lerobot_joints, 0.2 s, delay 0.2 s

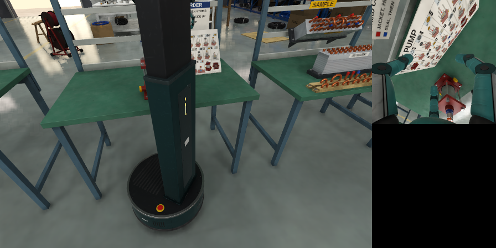R joints 95 36 94 33 -90 147, 111 -535 1102, 11 -13 -98, -64 75 -18, 99, tips 0 -58 153, 51 29 153, -50 29 153. Torso joints 794. Base. Camera -502 612 1328, 37 -69 -62, -89 -45 -3
{"j1.pos": 95.1, "j2.pos": 36.4, "j3.pos": 93.8, "j4.pos": 33.4, "j5.pos": -90.4, "j6.pos": 146.8, "grip.pos": 67, "thumb_x.pos": 0.0, "thumb_y.pos": -57.9, "thumb_z.pos": 152.9, "index_x.pos": 50.6, "index_y.pos": 29.2, "index_z.pos": 152.7, "middle_x.pos": -49.9, "middle_y.pos": 28.8, "middle_z.pos": 152.8, "t1.pos": 794.4, "forward.pos": 0.0, "left.pos": 0.0, "turn_left.pos": 0.0}

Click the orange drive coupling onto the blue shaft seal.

{"done": true}
